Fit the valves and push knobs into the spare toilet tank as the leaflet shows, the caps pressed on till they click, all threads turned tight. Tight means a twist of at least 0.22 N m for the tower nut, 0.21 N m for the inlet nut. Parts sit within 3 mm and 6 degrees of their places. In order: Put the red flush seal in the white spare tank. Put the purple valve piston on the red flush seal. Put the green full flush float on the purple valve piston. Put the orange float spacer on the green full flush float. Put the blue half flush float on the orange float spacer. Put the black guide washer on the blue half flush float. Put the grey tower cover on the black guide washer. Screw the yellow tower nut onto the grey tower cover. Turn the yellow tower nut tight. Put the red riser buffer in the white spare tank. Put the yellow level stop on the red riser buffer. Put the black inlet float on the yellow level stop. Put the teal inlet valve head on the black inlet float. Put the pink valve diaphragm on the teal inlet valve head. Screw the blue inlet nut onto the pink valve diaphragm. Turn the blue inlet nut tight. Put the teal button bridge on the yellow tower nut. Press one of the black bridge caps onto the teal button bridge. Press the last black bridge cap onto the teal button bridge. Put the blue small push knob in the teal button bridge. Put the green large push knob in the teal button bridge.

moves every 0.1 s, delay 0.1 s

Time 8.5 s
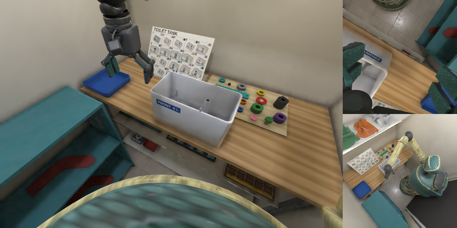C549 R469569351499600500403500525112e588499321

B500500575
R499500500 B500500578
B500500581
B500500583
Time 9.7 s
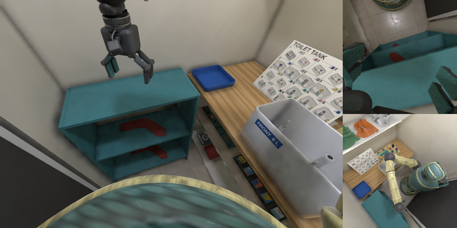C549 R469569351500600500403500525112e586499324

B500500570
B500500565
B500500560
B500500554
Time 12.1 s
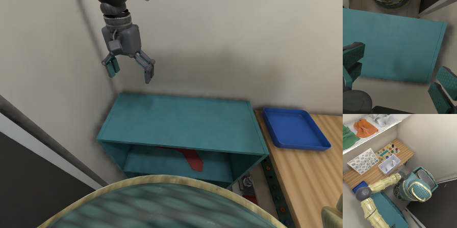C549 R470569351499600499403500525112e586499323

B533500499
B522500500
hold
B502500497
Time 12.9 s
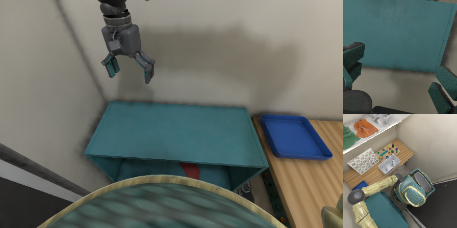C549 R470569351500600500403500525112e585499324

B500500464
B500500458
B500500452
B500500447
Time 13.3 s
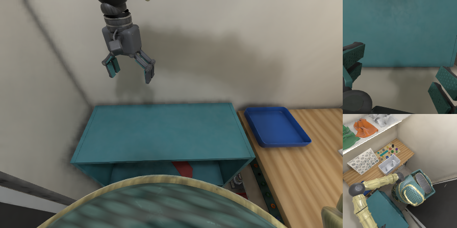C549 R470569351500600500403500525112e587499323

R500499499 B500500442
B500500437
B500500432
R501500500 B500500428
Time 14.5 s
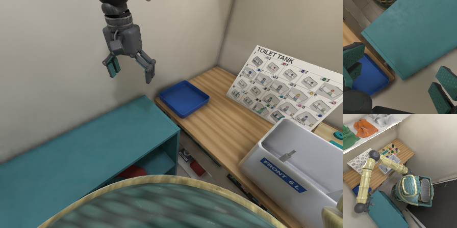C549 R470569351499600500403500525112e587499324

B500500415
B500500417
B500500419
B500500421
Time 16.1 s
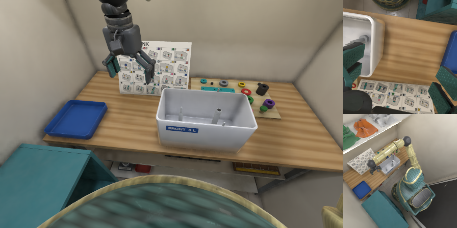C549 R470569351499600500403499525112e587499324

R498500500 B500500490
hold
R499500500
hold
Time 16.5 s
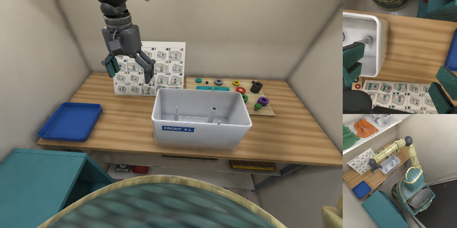C549 R470569351500600500403500525112e586499324

hold
R500499500
R500496500e500496500
R500489500e500489500
R500481500e500482500
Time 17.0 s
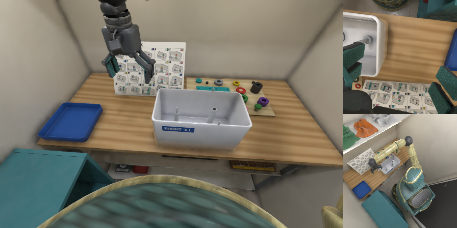C549 R470569351500600500403500525112e586499323

R499475499e500478499
R499474500e500478499
R500478500e500479500
R500479500e500479500
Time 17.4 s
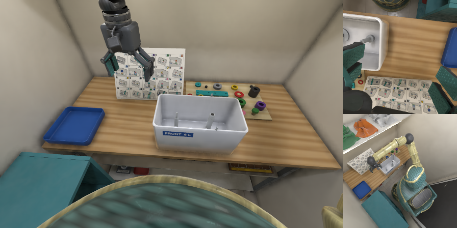C549 R470567351500600500403500525112e586499323

R500479500e500479500
R500480500e500480500
R500481500e500480500
R500481500e500480500
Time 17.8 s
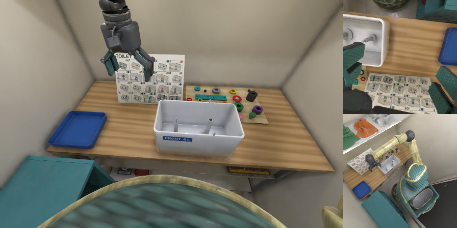C549 R470567351500600500403500525112e586500323

R500480500e500480500
R499482500e500481501
R499486500e500482502
Re500489501
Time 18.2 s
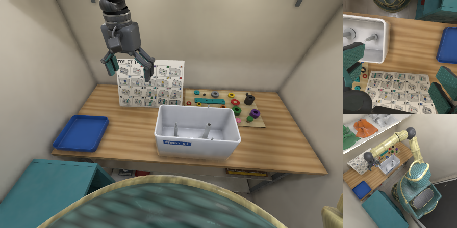C549 R469569351499600500403500525112e586499324

hold
hold
hold
hold
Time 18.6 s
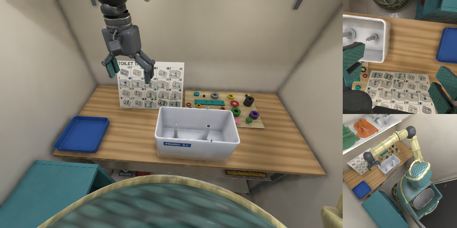C549 R469569351499600500403500525112e586499324

R510505505500503500500
R522512511500505500500
R533517517500507500500
R539520521500509500460
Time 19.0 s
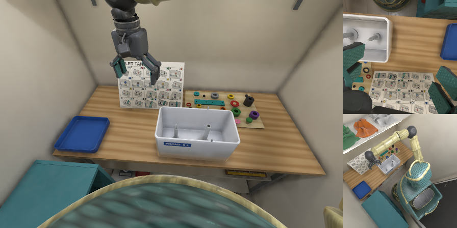C549 R478574355500600500405500532112e593501323

R541523522500510500460
R542524523500511500460
R543524523500511499467
R543523523500511499500
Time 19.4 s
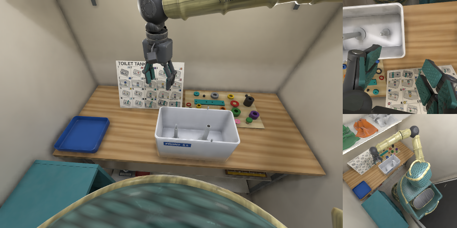C549 R496584365499600499411500546066e606507322

R543523523501510500500
R543523523501510500500
R543524523500511499500
R543524523500511499500
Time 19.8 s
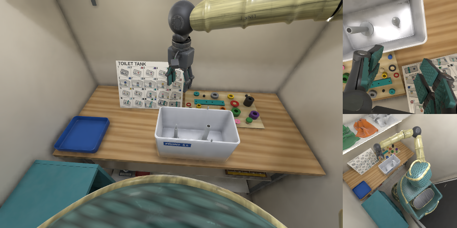C549 R512593374499600500419499558066e616512320

R542523523500510500500
R542523522500510500500
R543524523501511499500
R543523523501511499500
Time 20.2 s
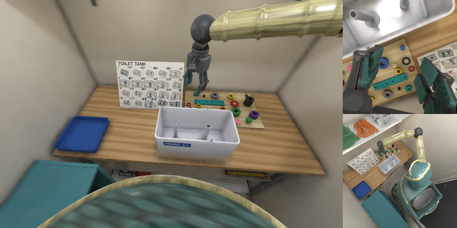C549 R530604385499600499429500570066e626519318

R542523523500510499500
R543524523500510500500
R542524523501511500500
R543524523501511499500
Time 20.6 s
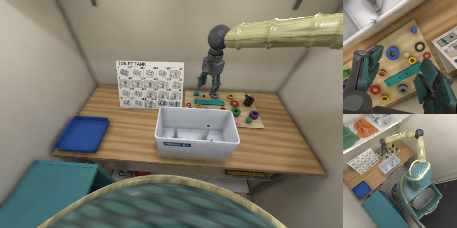C549 R552616396499600500443500582066e635527315

R542523522501510499500
R542523523500510499500
R543523523500511500500
R543524523501511500500
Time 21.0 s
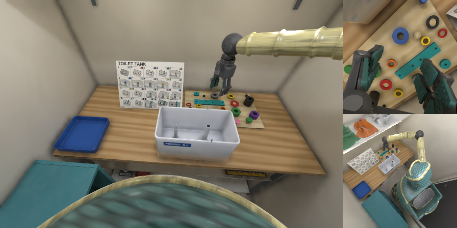C549 R568624405500600499455500589066e639533315

R542523523501511499500
R542523523501511499500
R542523523501510499500
R542524523500510500500
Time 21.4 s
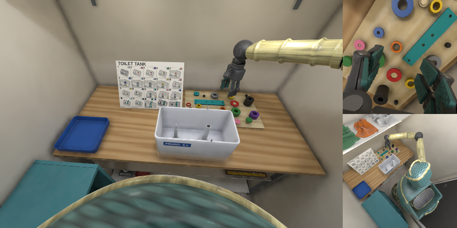C549 R589636417500600500472500596066e643542315

R541526522500511500500
R538529521501510499500
R530532517501508499500
R522533513501506499500
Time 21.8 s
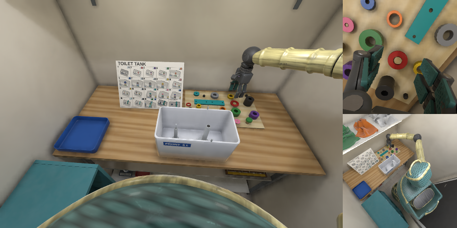C549 R604647425500600500485500599066e643549318

R512530508
R505523503
R500512501
R499503500
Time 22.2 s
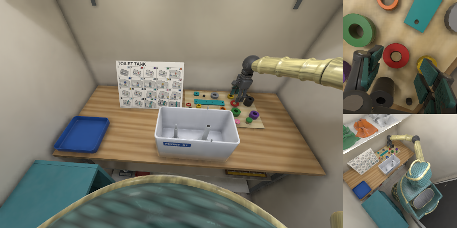C549 R609659428500600500489500599066e642558321

hold
R499499500500500500500
R500500500
R500505498
R501511496
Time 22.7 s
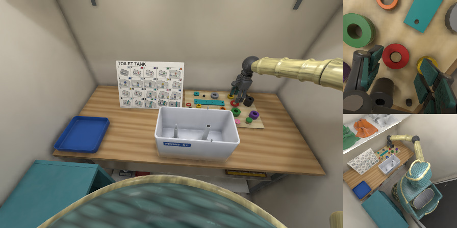C549 R609659428500600500489500599066e642558321

R501517495
R501520495
R500518497e499505501
R500514499
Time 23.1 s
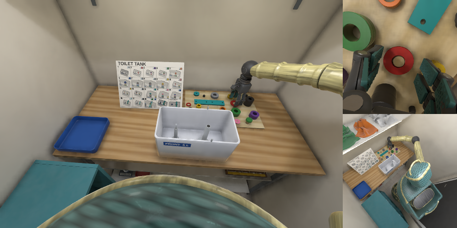C549 R609667426500600500488500599066e642561321

R499507500
R499504499
R500501500
hold
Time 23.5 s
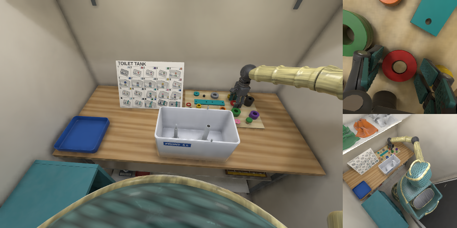C549 R609670426500600500489500599066e642562321

R499499500500500500479
R499499500
hold
hold
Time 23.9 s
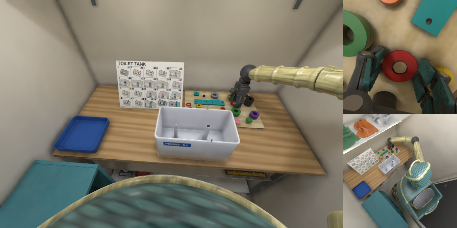C549 R609670426500600500489500599056e642562321

R500498500
R500489500
R499478499
R498465498500502500500
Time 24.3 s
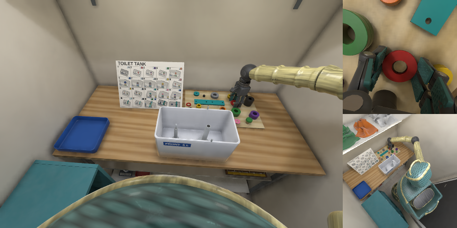C549 R609667426500600500488500599056e643560320

R496457496500505500500
R489454489500510500500
R482457481500514500500
R476462474500516501500
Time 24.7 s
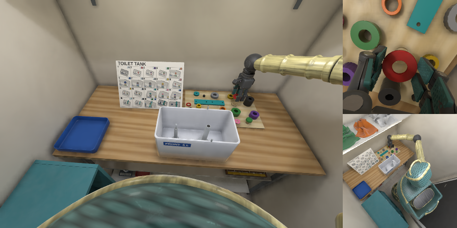C549 R607652423500600501497499600056e644551317

R472468469499517501500
R470473466499517500500
R468475465499517500500
R468475465499517501500
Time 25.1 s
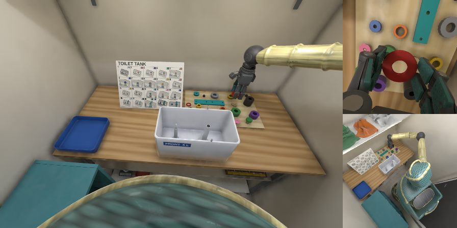C549 R596637411500600501521499598056e647538309

R468476465499517501500
R468477465499518501500
R467479464499518500500
R465482463499517500500
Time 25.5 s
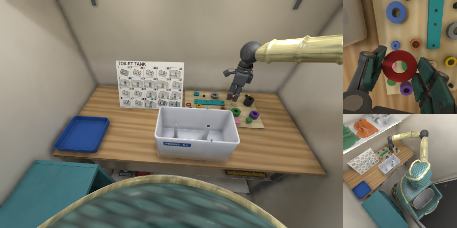C549 R581625394500600501548499588056e647524302

R464485462499517501500
R464489461499517501500
R465494461499517500500
R464497461500517500500
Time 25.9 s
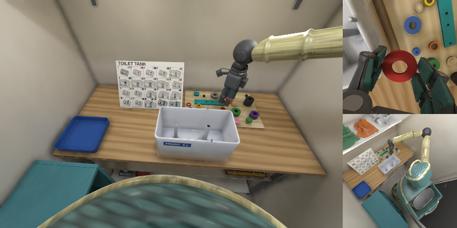C549 R568620379500600501566499575056e645516299

R463499461500517501500
R463500460499517501500
R465503461499516501500
R470510467499514500500
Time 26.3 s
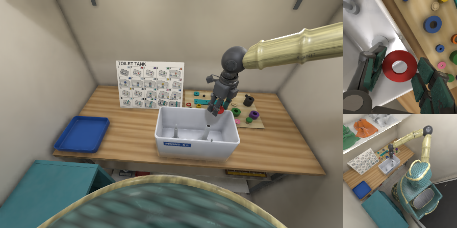C549 R551619360500600501585499553056e637505298

R476517475499511500500
R486520485499506501500
R495519494
R499511498e496501505
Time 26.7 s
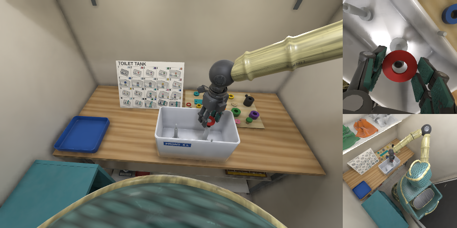C549 R543625351500600500591500542056e632503301

Re496498502
hold
hold
R503504498
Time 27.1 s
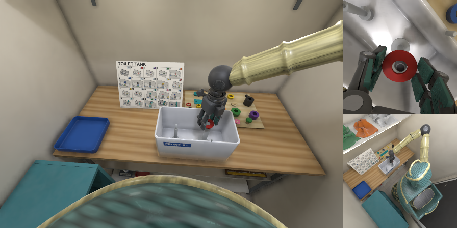C549 R543628351500600500591500542056e631504303

R506508495
R504510496
R501511498
R499516500
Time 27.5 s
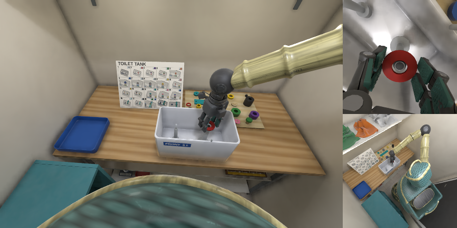C549 R544632349500600500591501542056e631505303

R499521500
R500528500
R500535500
R500537500
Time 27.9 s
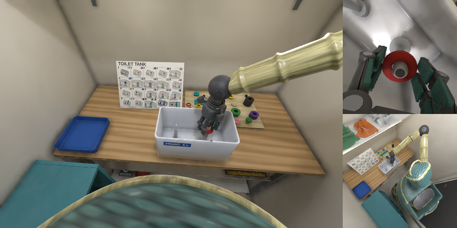C549 R544640350500600500591500542056e629509309

R501536500
R500532500
R500526500
R500518500
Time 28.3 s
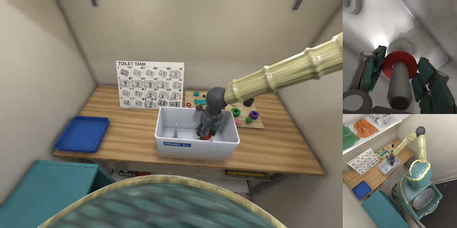C549 R544652350500600500591500542056e627515315

hold
hold
hold
R501502500
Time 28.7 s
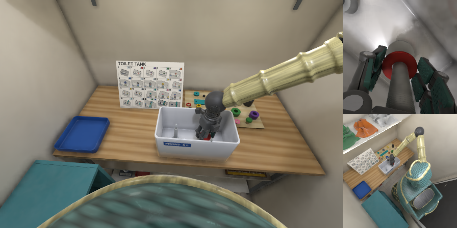C549 R544654350499600500591501542056e627515315

R500501500500500500512
R500500500
hold
hold
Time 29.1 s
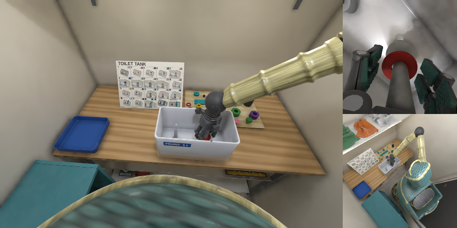C549 R544654349499600500591501542068e627515315

R500497500
R500487500
R500475500
R500462500
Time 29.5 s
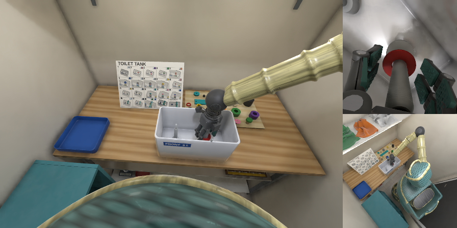C549 R544649349499600500591501542068e628512312

R500454500
R500450500
R504451502500501499500
R517458509500503499500
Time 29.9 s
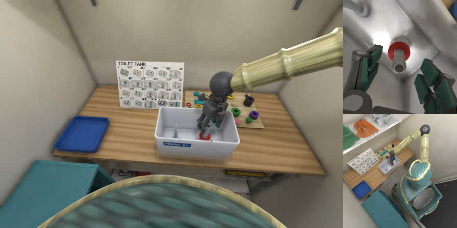C549 R545628350500600501591500541068e632503300

R530469517500504500497
R540484523499505500500
R545495525499505500500
R546500526500505500500
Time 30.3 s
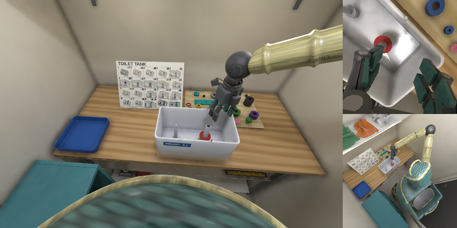C549 R561619359499600500594501535065e642504290

R546501525500505499500
R546502525501505499500
R546505525501505499500
R546509525500505499500
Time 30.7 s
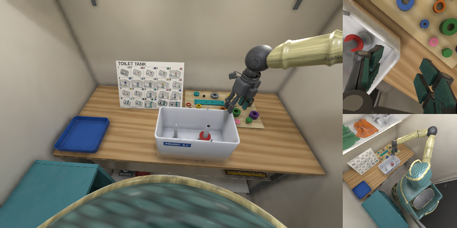C549 R581620370499600500596501528065e650510286

R544512525500505499500
R542517525500505499500
R542520524501505499500
R542523523501504499500
